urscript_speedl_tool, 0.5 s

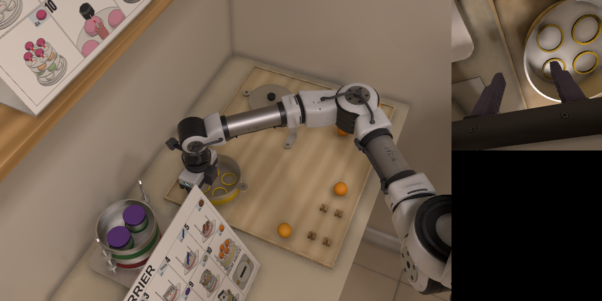R -115 1025 697, 0 100 0, 46 0 89, 63. Base. Camera 1954, -4 78 63, 100 5 0

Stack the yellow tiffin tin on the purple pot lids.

speedl(in_tool([0.000, 0.000, 0.062, 0.00, -0.01, 0.00]), a=5)
rq_move(220)
set_base([0.000, 0.000, 0.000])
